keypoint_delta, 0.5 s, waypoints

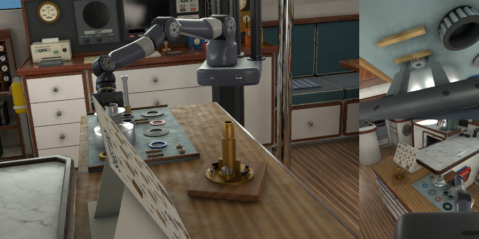R -267 481 1472, 9 87 -49, 98 0 18, 37. Base. Camera 1368, -2 30 95, 100 6 0

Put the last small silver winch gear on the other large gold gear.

R500500500506500501494500499 B500500500
